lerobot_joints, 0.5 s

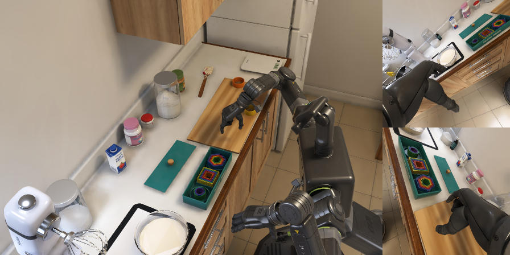R joints 104 76 -65 132 90 -82 36, 389 -251 107, 1 0 -100, 93 36 1, 48, tips 15 3 125, 15 90 125, 7 44 74, -10 40 66, -22 39 59. L joints 139 79 -66 107 112 -112 20, 302 373 284, 0 0 -100, -94 34 0, 96, tips 15 12 123, 21 -106 124, 4 -106 125, -13 -107 122, -28 -104 102. Torso joints 204. Base. Camera 371 1023 1331, 11 -72 -69, -99 -10 -6
{"right_j1.pos": 104.5, "right_j2.pos": 76.1, "right_j3.pos": -65.4, "right_j4.pos": 131.8, "right_j5.pos": 90.3, "right_j6.pos": -81.6, "right_j7.pos": 36.4, "right_grip.pos": 50, "right_thumb_x.pos": 14.7, "right_thumb_y.pos": 3.4, "right_thumb_z.pos": 124.5, "right_index_x.pos": 14.7, "right_index_y.pos": 89.9, "right_index_z.pos": 125.4, "right_middle_x.pos": 6.5, "right_middle_y.pos": 43.9, "right_middle_z.pos": 74.0, "right_ring_x.pos": -9.8, "right_ring_y.pos": 40.4, "right_ring_z.pos": 66.1, "right_little_x.pos": -21.7, "right_little_y.pos": 39.0, "right_little_z.pos": 59.3, "left_j1.pos": 139.5, "left_j2.pos": 79.2, "left_j3.pos": -65.8, "left_j4.pos": 107.2, "left_j5.pos": 112.1, "left_j6.pos": -112.1, "left_j7.pos": 19.6, "left_grip.pos": 100, "left_thumb_x.pos": 15.1, "left_thumb_y.pos": 12.0, "left_thumb_z.pos": 123.1, "left_index_x.pos": 21.1, "left_index_y.pos": -105.7, "left_index_z.pos": 124.2, "left_middle_x.pos": 4.0, "left_middle_y.pos": -106.2, "left_middle_z.pos": 125.3, "left_ring_x.pos": -12.5, "left_ring_y.pos": -106.9, "left_ring_z.pos": 121.5, "left_little_x.pos": -28.1, "left_little_y.pos": -104.4, "left_little_z.pos": 102.2, "t1.pos": 203.7, "forward.pos": 0.0, "left.pos": 0.0, "turn_left.pos": 0.0}

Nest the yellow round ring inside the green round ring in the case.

{"right_j1.pos": 102.6, "right_j2.pos": 103.7, "right_j3.pos": -64.0, "right_j4.pos": 126.5, "right_j5.pos": 104.1, "right_j6.pos": -78.1, "right_j7.pos": 6.6, "right_grip.pos": 50, "right_thumb_x.pos": 14.8, "right_thumb_y.pos": 2.9, "right_thumb_z.pos": 124.5, "right_index_x.pos": 14.8, "right_index_y.pos": 90.1, "right_index_z.pos": 125.4, "right_middle_x.pos": 6.6, "right_middle_y.pos": 43.9, "right_middle_z.pos": 74.1, "right_ring_x.pos": -9.9, "right_ring_y.pos": 40.5, "right_ring_z.pos": 65.9, "right_little_x.pos": -21.2, "right_little_y.pos": 38.9, "right_little_z.pos": 58.8, "left_j1.pos": 139.5, "left_j2.pos": 79.2, "left_j3.pos": -65.9, "left_j4.pos": 107.2, "left_j5.pos": 112.0, "left_j6.pos": -112.1, "left_j7.pos": 19.5, "left_grip.pos": 100, "left_thumb_x.pos": 15.1, "left_thumb_y.pos": 12.0, "left_thumb_z.pos": 123.1, "left_index_x.pos": 21.1, "left_index_y.pos": -105.7, "left_index_z.pos": 124.2, "left_middle_x.pos": 4.0, "left_middle_y.pos": -106.2, "left_middle_z.pos": 125.3, "left_ring_x.pos": -12.5, "left_ring_y.pos": -106.9, "left_ring_z.pos": 121.5, "left_little_x.pos": -28.1, "left_little_y.pos": -104.4, "left_little_z.pos": 102.2, "t1.pos": 203.5, "forward.pos": 0.0, "left.pos": 0.0, "turn_left.pos": 0.0}
